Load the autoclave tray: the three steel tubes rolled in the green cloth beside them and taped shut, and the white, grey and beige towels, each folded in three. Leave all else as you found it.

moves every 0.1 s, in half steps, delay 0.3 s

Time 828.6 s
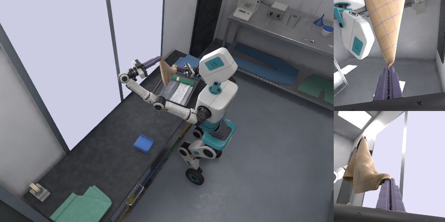C551 R525803609413456476472502596002e628889645 L496742554583479552447496584002e497804510

R497476520502526486500 L466560476503476517500
R497476520500526486500 L465562478503478517500
R499476520500524486500 L471562481503480517500
R499478516501520484500 L476562484505482517500
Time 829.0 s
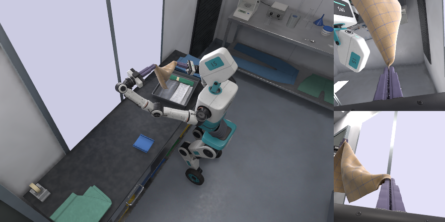C551 R525797614406465494494501600002e613888639 L487754547574486566433487573002e494812501

R495480515499518484500 L479564490505486517500
R494480513497516483500 L484566497505490517500e501542472
R492482509497512483500 L491568505503494517500
R491482507495510483500 L494574509505496519500
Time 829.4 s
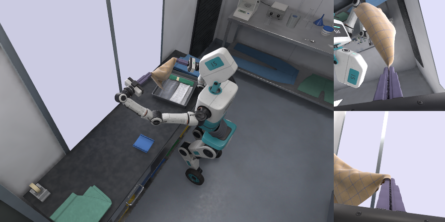C551 R524792618404475511511500599002e598878640 L481767543564493577424476561002e493824493

R489482506493512481500 L497582516505496519500
R487482504492512478500 L501590520505496519500
R487484502490510478500 L505596521505496521500
R487484502488510478500 L506598525505496521500
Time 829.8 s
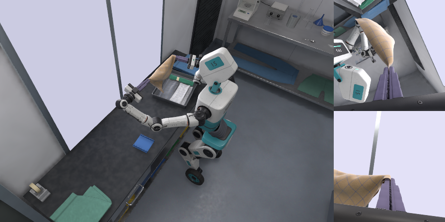C551 R523788620403488520520501598002e586863640 L478783544559498580425464555002e493835487

R484484497490510476500e473412491 L507598528504498523500
R485484493492510476500e516380549 L507598530506498523500
R486486498490510476500e543368570 L509594530506498523500e526552480
R489490504488508476500e541382546 L511588530504498523500e525542472
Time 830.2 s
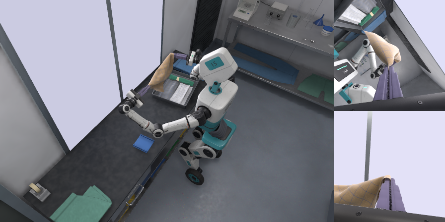C551 R520784621404506528529504596002e577846637 L479803548556504583429451551002e497850484

R488490498490504476500e528404517 L509582528504498523500e521536481
R487492496492504476500e520420501 L507574528504498523500
R489492494494502477500e514432492 L510560526504498523500
R491494494497500479500e510444488 L510546522504500523500
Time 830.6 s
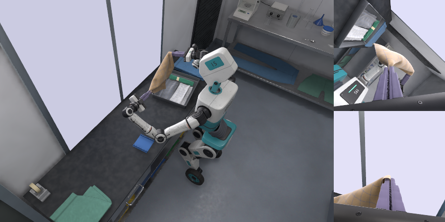C551 R517781620410526535537504593002e582820646 L481824555553510584438437547002e502862480

R490496490497496479500e512454490 L509534520506502525500
R490500490496490477500e514456490 L507528519506502525500
R490500488494486477500e515460492 L509524520508502526500
R490498486492482476500e514464492 L511520520510506526500
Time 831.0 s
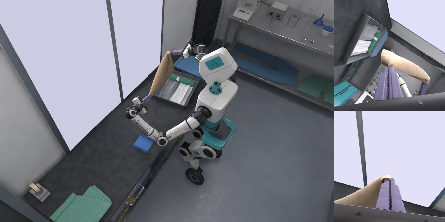C551 R514780619417543535539501592002e585805645 L483837561550516585450425544002e506868479

R490498486492480478500e512466490 L509518518510506524500
R492500486491480480500e512470490 L508516515508506522500
R494502489493484483500e508474489 L506512511507506517500
R495500491494488487500e506480491 L505508509504504515500
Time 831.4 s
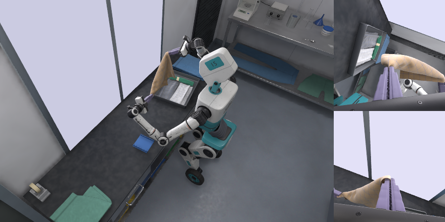C551 R512779616423559526530498595002e588796643 L485843565549521585467415540002e507871481

R499500496497494493500 L501504504503502509500
R500500498
hold
hold
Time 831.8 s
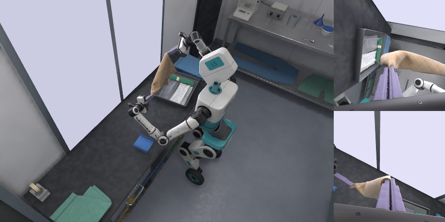C551 R510780614430570513518500598002e590790641 L486846568549524584481409537002e508873483

hold
hold
hold
hold
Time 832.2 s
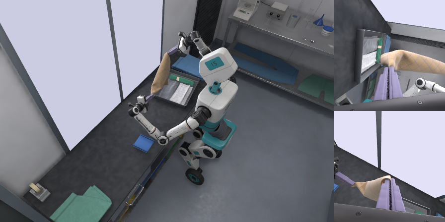C551 R510780614430570513518500598002e590790641 L486846568549524584482409537002e508873484

hold
hold
hold
hold
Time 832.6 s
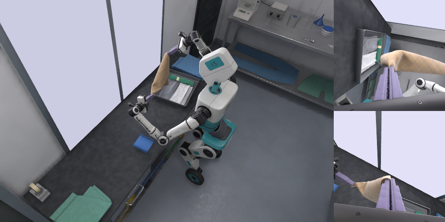C551 R510780614430570513518500598002e590790641 L486846568549524584482409537002e508873484

hold
hold
hold
hold
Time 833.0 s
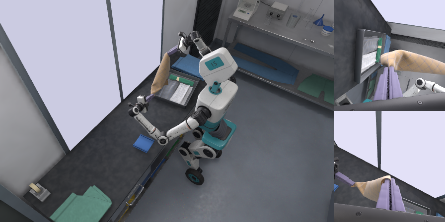C551 R510780614430570513518500598002e590790641 L486846568549524584482409537002e508873484

hold
hold
hold
hold
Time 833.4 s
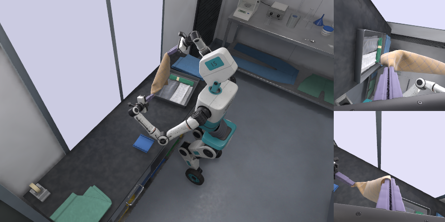C551 R510780614430570513518500598002e590790641 L486846568549524584482409537002e508873484

hold
hold
hold
hold
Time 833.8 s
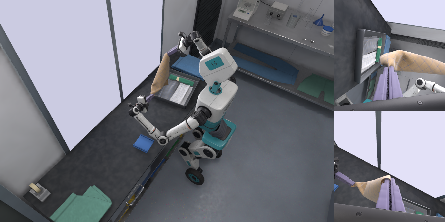C551 R510780614430570513518500598002e590790641 L486846568549524584482409537002e508873484

hold
hold
hold
hold
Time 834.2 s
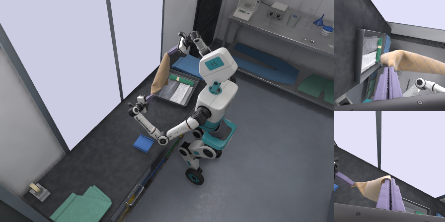C551 R510780614430570513518500598002e590790641 L486846568549524584482409537002e508873484

hold
hold
hold
hold
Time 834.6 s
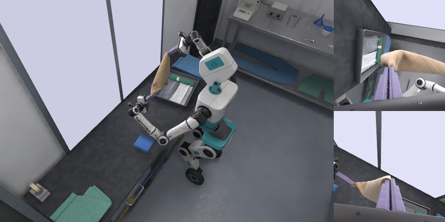C551 R510780614430570513518500598002e590790641 L486846568549524584482409537002e508873484

hold
hold
hold
hold
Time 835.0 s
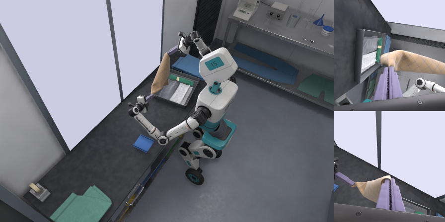C551 R510780614430570513518500598002e590790641 L486846568549524584482409537002e508873484

hold
hold
hold
hold
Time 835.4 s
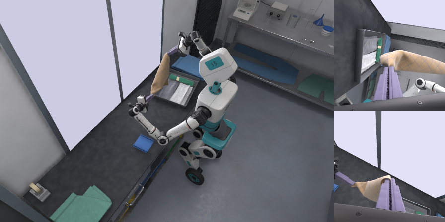C551 R510780614430570513518500598002e590790641 L486846568549524584482409537002e508873484

hold
hold
hold
hold
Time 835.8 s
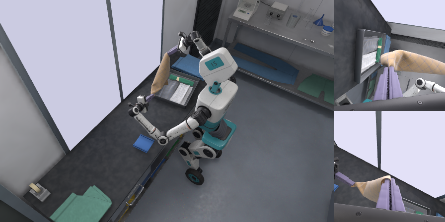C551 R510780614430570513518500598002e590790641 L486846568549524584482409537002e508873484

hold
hold
L502502500501500504514
L504504503505502509518
L503504505506504511500
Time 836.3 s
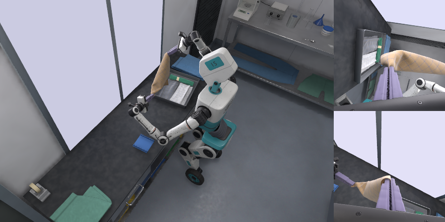C551 R510780614430570513518500598002e590790641 L486846568549524584482409537002e508873484

L503504505506504513528
L501504504508504515500
L500504502507504517500
L499500496509504520500
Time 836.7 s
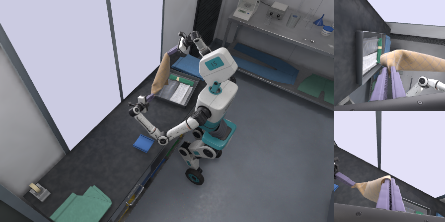C551 R510780614430570513518500598002e590790641 L486846569549525584489407534021e508873484

L497496491512506522500
L496496489512506524500
L496494489512506526500
L499492494513506529500e498492489
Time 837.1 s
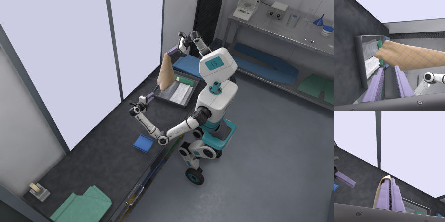C551 R510780614430570513518500598002e590790641 L486847568548526584503404528030e508874485

L502492498513506529500e497488481
L504494499511508528500e498492487
L504494499513508529500
L506492501513508531500
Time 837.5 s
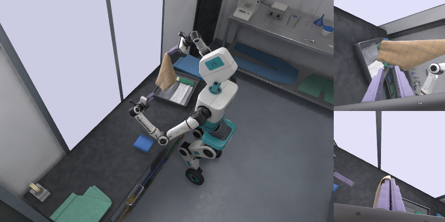C551 R510780614430570513518500598002e590790641 L486845567546528584524405518030e508873484

L508492501513508531500
L508492501513508533500
L508494503515508533500
L508492503515510533500
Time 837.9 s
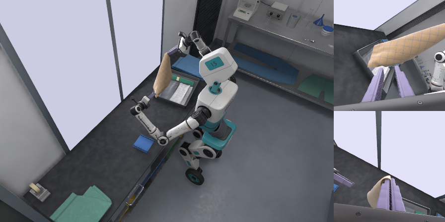C551 R510780614430570513518500598002e590790641 L487843567545531584546412508030e507872483

L508492503513510533500
L510490504513508533500
L510490504513508533500
L510492504513510533500e499496492
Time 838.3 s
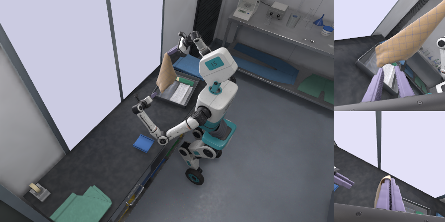C551 R510780614430570513518500598002e590790641 L489842567542533584567426495030e507872484

L510492504513510531500e499492482
L510492504513508531500e500496486
L510492504513508531500
L507492505511508528500
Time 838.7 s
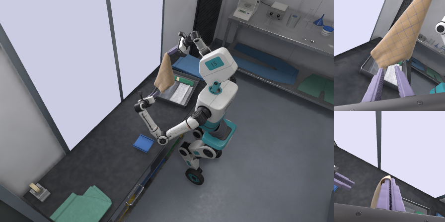C551 R510780614430570513518500598002e590790641 L491840568540536585583446484030e507872484

L507492505510508526497
L508492503510506526497
L508492503510506524497
L508494503510506522500
